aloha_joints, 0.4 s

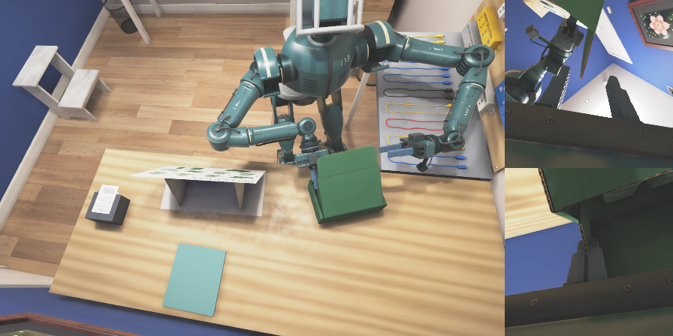R joints 91 44 -94 132 -157 88 -83, 505 -137 127, 90 -2 -43, 5 100 7, 2. L joints 103 54 -114 95 20 57 23, 470 97 208, -6 -100 6, 66 0 75, 50. Torso joints 295. Base. Camera 799 -327 1035, -42 -2 -91, 19 97 -11
[1.792, 0.950, -1.983, 1.664, 0.340, 0.994, 0.397, 0.45, 1.583, 0.774, -1.641, 2.306, -2.736, 1.534, -1.456, 0.02, 0.295, 0.000, 0.000, 0.000]

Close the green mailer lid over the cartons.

[1.772, 0.929, -1.963, 1.687, 0.340, 0.949, 0.349, 0.45, 1.582, 0.779, -1.637, 2.302, -2.713, 1.522, -1.461, 0.00, 0.295, 0.000, 0.000, 0.000]
